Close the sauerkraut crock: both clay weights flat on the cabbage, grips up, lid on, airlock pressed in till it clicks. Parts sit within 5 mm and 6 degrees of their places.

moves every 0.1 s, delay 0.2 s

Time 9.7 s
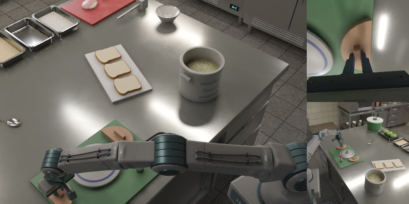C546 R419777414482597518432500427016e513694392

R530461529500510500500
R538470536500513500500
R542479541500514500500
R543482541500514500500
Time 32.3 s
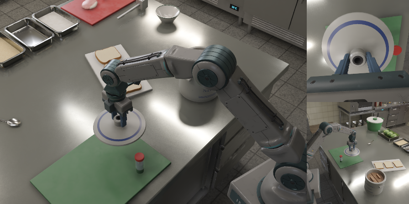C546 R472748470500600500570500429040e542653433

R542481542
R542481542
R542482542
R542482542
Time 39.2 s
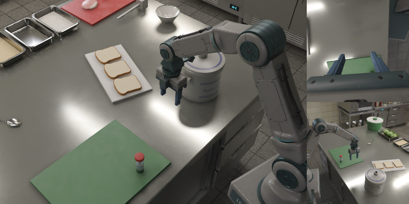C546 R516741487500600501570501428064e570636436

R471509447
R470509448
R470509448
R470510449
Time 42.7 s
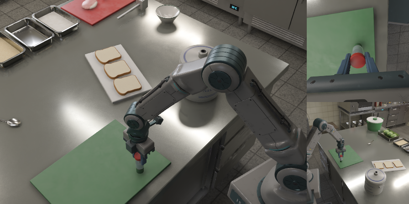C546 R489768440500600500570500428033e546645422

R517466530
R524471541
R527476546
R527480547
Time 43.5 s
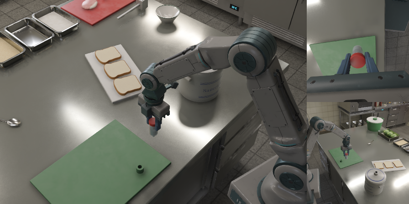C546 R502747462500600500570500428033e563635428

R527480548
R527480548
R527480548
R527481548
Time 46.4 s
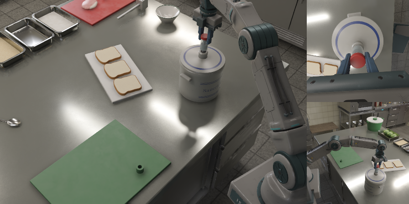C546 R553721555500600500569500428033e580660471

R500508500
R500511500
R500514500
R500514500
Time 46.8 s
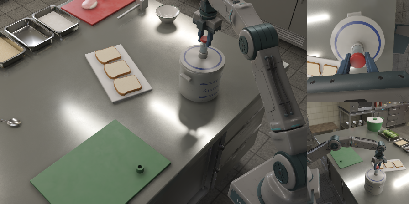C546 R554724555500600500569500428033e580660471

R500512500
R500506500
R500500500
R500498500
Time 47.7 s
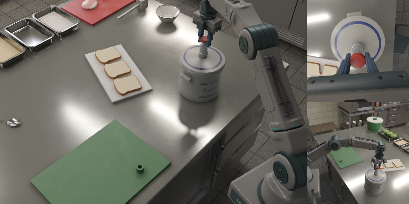C546 R554724555500600500569500428033e580660471

R500500500
R500499500
R500489500
R500477499
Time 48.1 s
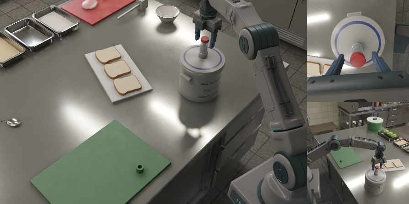C546 R553723555500600500569500428068e580660471

R501464498
R503457494
R507456485
R511462476
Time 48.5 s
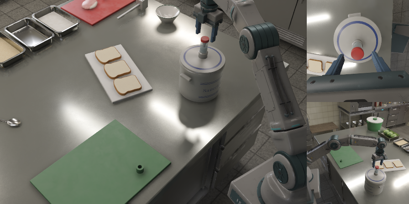C546 R554713554500600500569500428068e580659471

R511473473
R510484477
R505493487
R502497495
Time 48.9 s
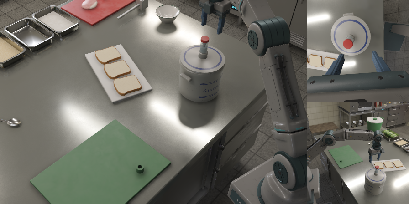C546 R558700546500600501569501428068e583650463

hold
hold
hold
hold
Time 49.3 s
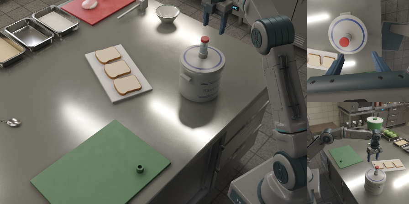C546 R558698543500600500569500428068e584646459

hold
hold
hold
hold
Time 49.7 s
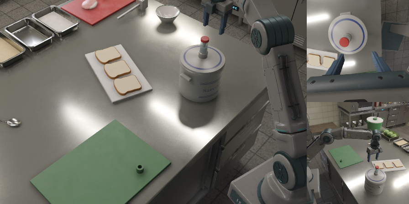C546 R558699543500600500569500428068e584646460

hold
hold
hold
hold
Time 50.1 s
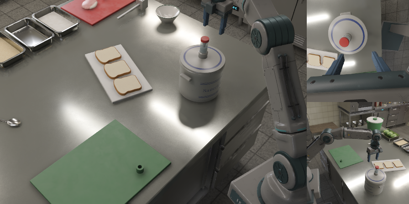C546 R558699543500600500569500428068e584646460

done
